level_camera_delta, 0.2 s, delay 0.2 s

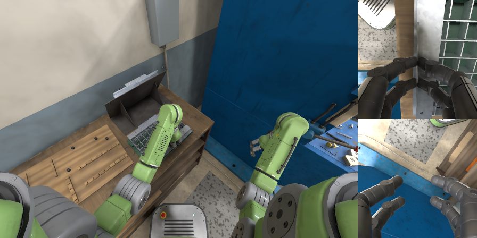R 418 671 287, 0 100 0, -97 0 22, 40, tips 18 -28 146, 18 28 147, -18 28 147, -18 -28 147. L -32 683 346, -1 100 0, -71 0 70, 0, tips 18 5 145, 18 -6 146, -18 -6 146, -18 5 145. Base. Head 0 53. Camera 778, 0 80 60, 100 0 0

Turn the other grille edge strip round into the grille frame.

R500500500500500500501t500500500i500500500m500500500r500500500 L513511501500502499500t500472481i500539470m500539470r500461470
